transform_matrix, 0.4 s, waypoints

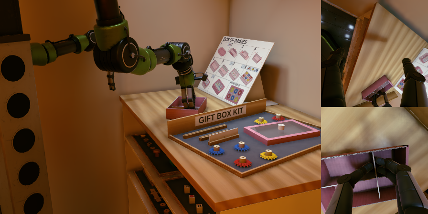R 543 -235 30, -6 -20 -98, -96 -26 11, 8, tips 0 -13 145, 12 12 146, -12 13 146. L 573 130 109, 33 -17 -93, 88 -29 37, 126, tips 0 75 146, 12 -74 147, -12 -74 147. Base. Camera -574 -872 413, 78 55 -28, 57 -82 -3
right matrix: 0.275 -0.960 -0.056 0.543 -0.945 -0.259 -0.202 -0.235 0.179 0.108 -0.978 0.030; gripper: 0.008; thumb: 0.000 -0.013 0.145; index: 0.012 0.012 0.146; middle: -0.012 0.013 0.146
left matrix: 0.334 0.883 0.329 0.573 0.941 -0.292 -0.172 0.130 -0.056 0.367 -0.929 0.109; gripper: 0.126; thumb: 0.000 0.075 0.146; index: 0.012 -0.074 0.147; middle: -0.012 -0.074 0.147
base: 0.000 0.000 0.000

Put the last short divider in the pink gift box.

right matrix: 0.276 -0.960 -0.053 0.544 -0.944 -0.260 -0.203 -0.235 0.181 0.106 -0.978 0.040; gripper: 0.014; thumb: 0.000 -0.016 0.145; index: 0.012 0.015 0.146; middle: -0.012 0.016 0.146
left matrix: 0.333 0.888 0.317 0.573 0.941 -0.289 -0.178 0.130 -0.067 0.358 -0.931 0.109; thumb: 0.000 0.075 0.145; middle: -0.012 -0.073 0.147
